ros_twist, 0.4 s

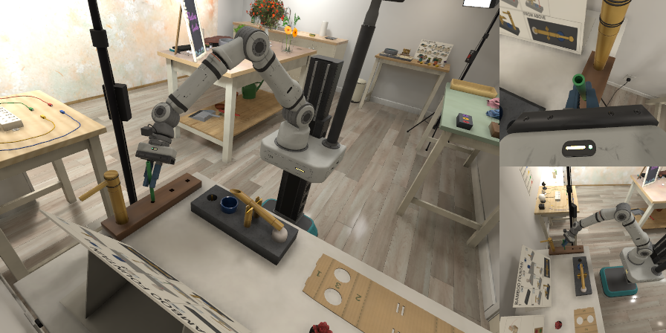R 743 -152 114, 61 31 -73, 46 -89 1, 10. Base. Camera 1109 433 647, -70 -44 -56, -58 81 10

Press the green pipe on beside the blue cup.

twist: {linear: {x: -0.134, y: 0.132, z: 0.058}, angular: {x: 0.00, y: 0.00, z: -0.08}}
gripper: {position: 0.000}
cmd_vel: {linear: {x: 0.000, y: 0.000}, angular: {z: 0.000}}
